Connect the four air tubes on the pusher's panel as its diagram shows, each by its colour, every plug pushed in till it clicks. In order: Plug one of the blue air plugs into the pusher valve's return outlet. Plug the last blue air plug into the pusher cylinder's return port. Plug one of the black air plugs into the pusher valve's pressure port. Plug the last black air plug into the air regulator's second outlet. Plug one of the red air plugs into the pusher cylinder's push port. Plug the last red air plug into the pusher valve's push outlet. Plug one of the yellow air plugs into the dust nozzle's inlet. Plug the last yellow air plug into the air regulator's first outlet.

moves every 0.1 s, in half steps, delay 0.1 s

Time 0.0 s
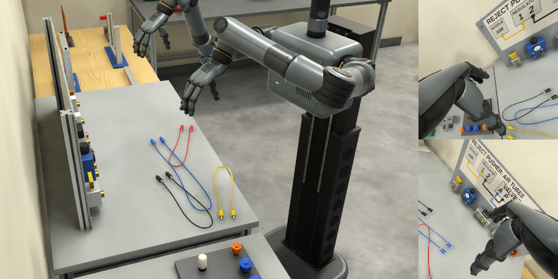C533 R452671669499600500421499439096t517487622i529606624m506607625r482607621e507698718 L497672571500600500579499561096t517513622i529394623m506393625r482393621e581636524

hold
Rm500498500
Rm500481499r501490501
Rm500456486r504458495
Ri500499500m500444464r505436468
Rm500457457r504447448
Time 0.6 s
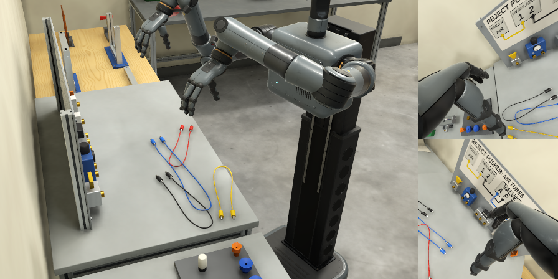C533 R452671669499600500421499439087t517487622i529606624m506575618r484580621e507698718 L497672571500600500579499561096t517513622i529394623m506393625r482393621e581636524

Rm500480468r501475453
Rr500496475
Rm500498493r500500492
Ri500499501m500500495r500500497
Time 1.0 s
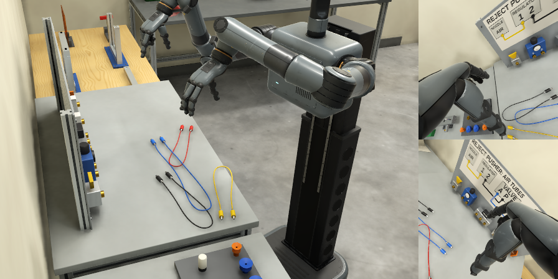C533 R452671669499600500421499439071t517487622i529605624m506544579r487540569e507698718 L497672571500600500579499561096t517513622i529394623m506393625r482393621e581636524

Rt500506502i499489502m500500496 L507500495500498500500
Rt500511502i498483500 L515504484500496500500
Rt500512502i499486499 L530506469500492500500
Rt500511500i499490493 L545510455500488500500
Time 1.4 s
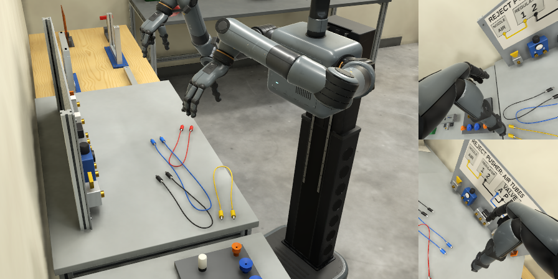C533 R452672669499600500421499439056t517495624i528591625m506544575r487540567e507698718 L499673569500600500578499563096t517513622i529394623m506393625r482393621e583636523

Rt500510494i499490486 L562514438500484500500
Rt500509491i499489486 L579518423500480500500
Rt500511485i499490490 L586518414500476498500
Rt500511488i499490497 L589518412500476498500
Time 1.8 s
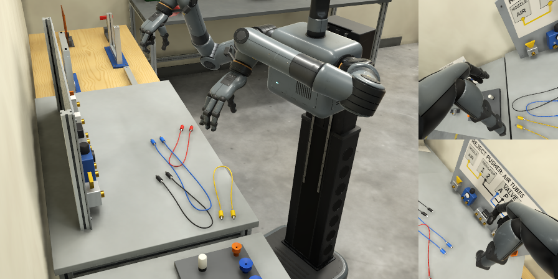C533 R452672669499600500421499439034t517510616i527576610m506544575r487540567e507698718 L516677552500600500567500574096t517513622i529394623m506393625r482393621e604638516

Rt500511492i499490499 L589520412500476498500
Rt500510497i499495500 L586520414500476498500
Rt500510499i500496500 L587518412500476500500
Rt500502499i500498499r500500499 L587518412500476500500
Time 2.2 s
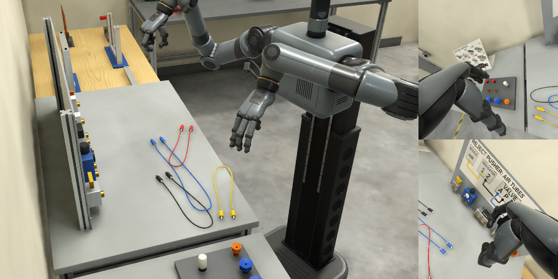C533 R452671669499600500421499439018t517521608i526568609m506544575r487540567e507698718 L533680535500600501555499584096t517513622i529394623m506393625r482393621e623638515

Rt501506498i500491496m500500497r500500497 L589520412500476498500
Rt500499500i500499500m500499500r500499500 L588520414498476498500
Rt500502500m500500501r500500501 L588520414498476498500
Ri500500501m500500501r500500501 L586518414500476500500
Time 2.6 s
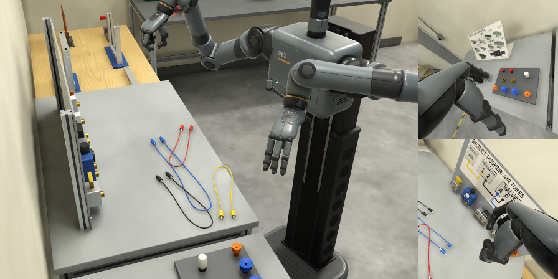C533 R452671669499600500421499439011t518526607i525563607m506543574r487540566e507698718 L552685517500600500539500592096t517513622i529394623m506393625r482393621e648636523

Rt501508498i500492497m500500498r500501498 L587518412500476500500
Rt500501500i500499500m500501500r500500501 L587520412500476500500
Ri500504502m500500501r500500501 L576518424500478498500
L559512441498484498500e526496527
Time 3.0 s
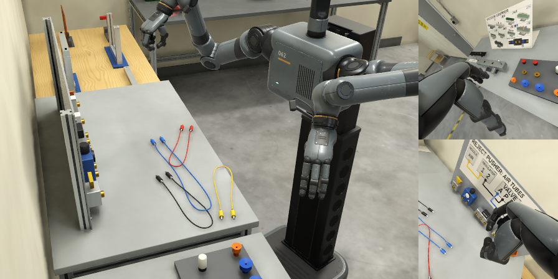C533 R452671669499600500421499439006t518529606i525560607m506544574r487540566e507698718 L571689498500600501522499598096t517513622i529394623m506393625r482393621e663631536

Ri500503501 L537508462498490500500
L522504478500492500500
L515504486
L512502488498496500500
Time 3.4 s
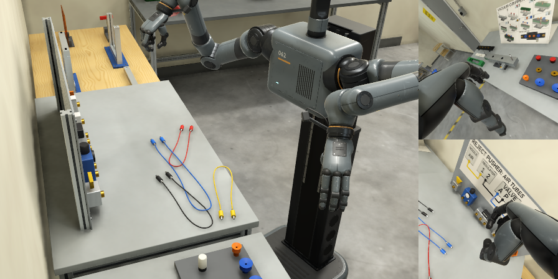C533 R452671669499600500421499439011t517527607i526565609m506544575r487540567e507698718 L578691490500600501514499599096t517513622i529394623m506393625r482393621e667630540

L510502492
hold
hold
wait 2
R499500494
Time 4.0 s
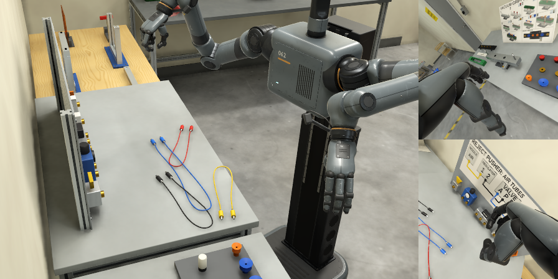C533 R452671669499600500421499439011t517527607i526565609m506544575r487540567e507698718 L580691489500600500513500599096t517513622i529394623m506393625r482393621e668630541

R497500485
R492500476498500502500e497488508
R488502467e500484514
R487504459496502501500e498480512
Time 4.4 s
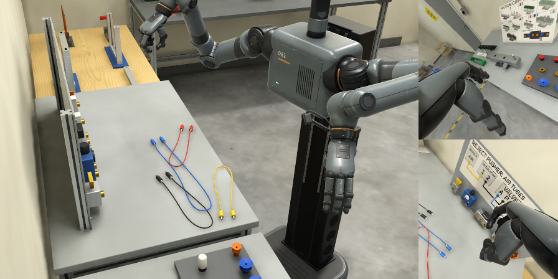C533 R451672665499600499421498439011t517527607i526565609m506544575r487540567e507697718 L580691489500600500513500599096t517513622i529394623m506393625r482393621e668630541

R485508449496502501500e496478511
R484514440496502501500e496474513
R485520434494502501500e496470513
R486528428492502501500e497468516
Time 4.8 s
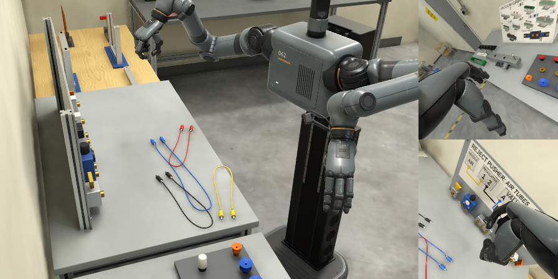C533 R447674653498600497420497440011t517527607i526565609m506544575r487540567e505691721 L580691489500600500513500599096t517513622i529394623m506393625r482393621e668630541

R489538427490502498500e497462518
R491550427491504496500e497458518
R493562428489504494500e497454516
R496574432488504490500e498450514
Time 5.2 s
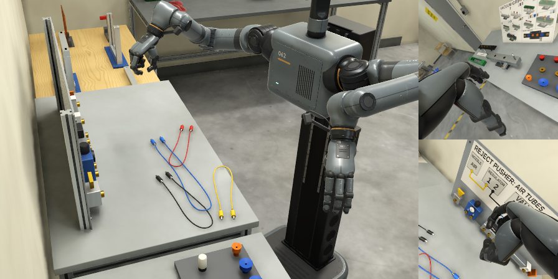C533 R445683637501600491419495442011t517527607i526565609m506544575r487540567e504683725 L580691489500600500513500599096t517513622i529394623m506393625r482393621e668630541

R502588441488506488500e500446514
R506600456488510486500e502446513
R507606473487512483500e504446511
R498608489488512490500e505450509
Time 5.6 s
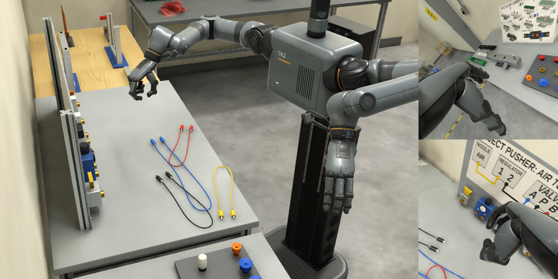C533 R446706625512598482415501448011t517527607i526565609m506544575r487540567e503667728 L580691489500600500513500599096t517513622i529394623m506393625r482393621e668630541

R483600505491506503500e501462504
R466582510495496519500e498484502
R462564505498484532500e496504497
R470552497503476539500e496518497 Le500496500
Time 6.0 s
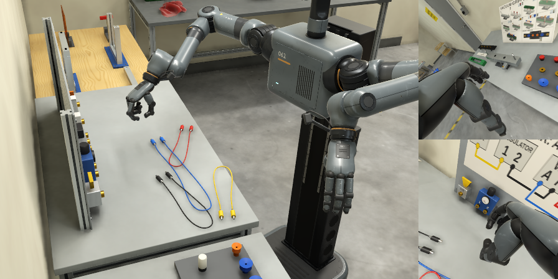C533 R441722626505598479415493448011t517527607i526565609m506544575r487540567e503663728 L580691489500600500513500599096t517513622i529394623m506393625r482393621e668631541

R485550491507468542500e497528495
R502556486509462540500e497526495
R519562483512456537500e495526493
R533568484514452533500e495522493
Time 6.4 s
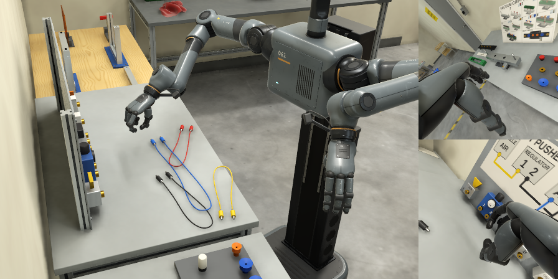C533 R438734624481597483436474427011t517527607i526565609m506544575r487540567e502667727 L580691489500600500513500599096t517513622i529394623m506393625r482393621e668630541

R543568489517448529500e495516493
R541562499521444530500e493504493
R532552514525438529500e489484492
R525538521530432526500
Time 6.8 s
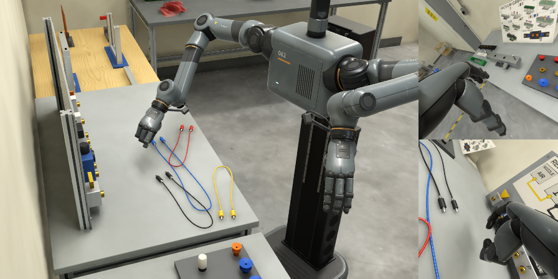C533 R446748623465593486477477406011t517527607i526565609m506544575r487540567e501670725 L580691489500600500513500599096t517513622i529394623m506393625r482393621e668630541

R528526513527426517500e479470480 Le498500500
R545518496523424506500e476484475
R561518487521426496500
R566514485522428490500
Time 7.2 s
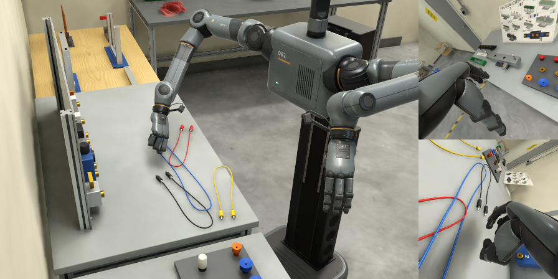C533 R454754625463591483532496405011t517527607i526565609m506544575r487540567e497665721 L580691489500600500513500599096t517513622i529394623m506393625r482393621e668630541

R562512497526430488500
R552510513530434489500
R539508529534440490500
R525504541536446492500e473492459
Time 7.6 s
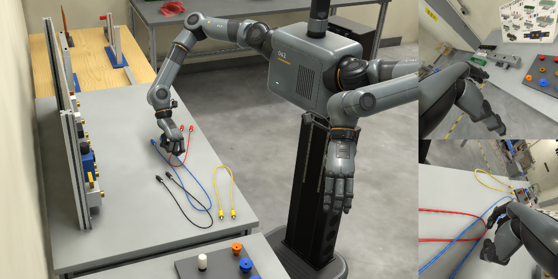C533 R467758627478597488574509433011t517527607i526565609m506544575r487540567e491665714 L580691489500600500513500599096t517513622i529394623m506393625r482393621e668630541

R512498549538452495500e473484459
R501490551540456495500e475484459
R494484554541460495500
R490478555539464497500
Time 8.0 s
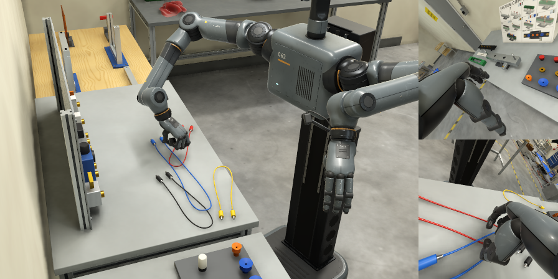C533 R470757639482598509592520468011t517527607i526565609m506544575r487540567e486663706 L580691489500600500513500599096t517513622i529394623m506393625r482393621e668631541

R492478555538468495500 L500500500
R495476552536472492500e487484471
R499474549532476491500
R502476543526478490500
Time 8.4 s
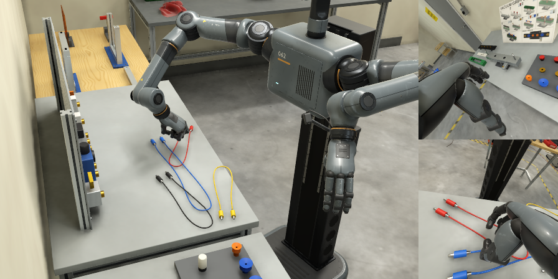C533 R468752654481592533598521498011t517527607i526565609m506544575r487540567e483659700 L580691489500600500513500599096t517513622i529394623m506393625r482393621e667630541

R507480538522480488500
R507480532518484489500
R508484526516488491500
R507488519512492492500
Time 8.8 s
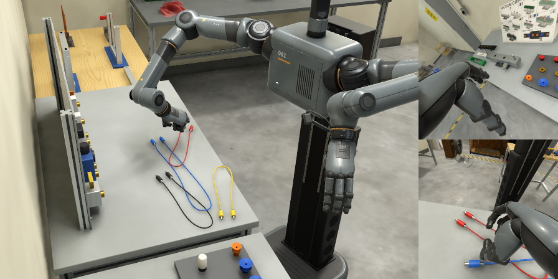C533 R469748661483589543598513512011t517527607i526565609m506544575r487540567e483658699 L580691489500600500513500599096t517513622i529394623m506393625r482393621e667630541

R504492513507494493500
R501496506
hold
R500498500502500500500
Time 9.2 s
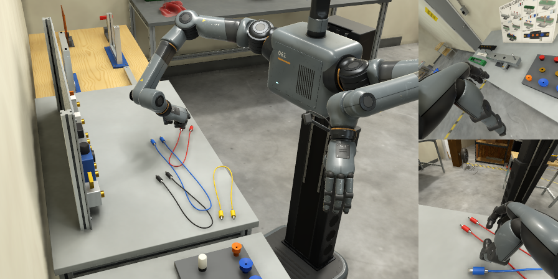C533 R470747664485587546598509516011t517527607i526565609m506544575r487540567e483658698 L580691489500600500513500599096t517513622i529394623m506393625r482393621e667630541

hold
hold
B503500500
B514500500
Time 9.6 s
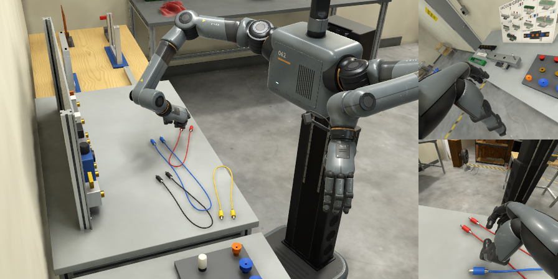C533 R470746664485587547598509516011t517527607i526565609m506544575r487540567e482658698 L580691489500600500513500599096t517513622i529394623m506393625r482393621e667630541

B529500500
B542500500
L488506490502500498500 B547500499
B543500499
